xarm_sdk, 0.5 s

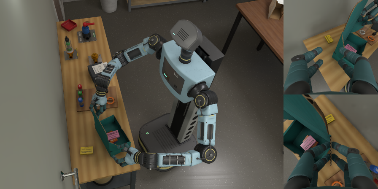R 560 -98 170, 38 27 -88, 57 -82 0, 0, tips 19 -6 131, 19 7 131, -19 7 132, -19 -6 131. L 566 198 189, 44 -68 -59, -79 -60 9, 40, tips 19 28 131, 19 -28 131, -19 -28 131, -19 28 131. Base. Camera 768 670 1470, -32 -48 -82, -86 50 5
right.set_servo_cartesian([559.8, -98.3, 169.6, -179.9, -27.8, 34.8])
right.set_gripper_position(0)
right.move_thumb(18.6, -5.8, 130.6)
right.move_index(18.6, 6.8, 130.6)
right.move_middle(-18.6, 6.7, 131.6)
right.move_ring(-18.6, -6.0, 131.4)
left.set_servo_cartesian([565.6, 198.1, 189.1, 171.2, -53.4, -45.8])
left.set_gripper_position(302)
left.move_thumb(18.5, 27.8, 131.0)
left.move_index(18.6, -28.2, 131.0)
left.move_middle(-18.6, -28.5, 130.9)
left.move_ring(-18.6, 27.9, 130.8)
base.move(0.0, 0.0, 0.0)

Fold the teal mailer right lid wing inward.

right.set_servo_cartesian([559.7, -98.3, 169.7, -179.8, -27.9, 34.8])
right.move_thumb(18.6, 13.5, 119.5)
right.move_index(18.6, -21.7, 111.1)
right.move_middle(-18.6, -25.7, 110.3)
right.move_ring(-18.6, 23.6, 112.9)
left.set_servo_cartesian([583.1, 191.7, 161.1, 173.2, -71.4, -61.9])
left.set_gripper_position(307)
left.move_thumb(18.5, 27.8, 130.9)
left.move_index(18.6, -28.8, 130.7)
left.move_middle(-18.6, -28.4, 130.9)
left.move_ring(-18.6, 27.7, 130.6)
base.move(0.0, 0.1, 0.0)
